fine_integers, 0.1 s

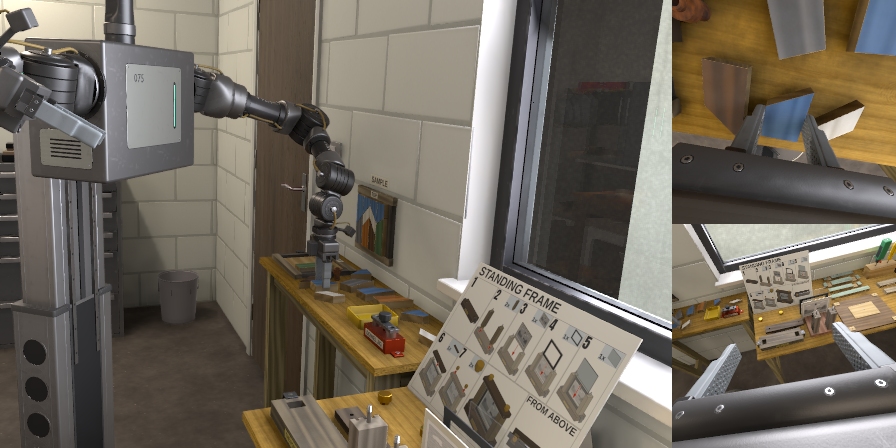R 349 -509 481, 75 44 -50, 54 -84 7, 110. L 412 386 36, 0 0 -100, 60 -80 0, 44. Base. Camera 871 -1220 558, -25 94 -21, 96 27 5
34886,-50914,48129,-24179,-7646,-14312,11000,41181,38597,3560,-29821,-9877,-54,4436,0,0,0

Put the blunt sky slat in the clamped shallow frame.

34873,-50942,48121,-24176,-7645,-14310,11000,41173,38562,5063,-28677,-12818,11,3450,23,0,4
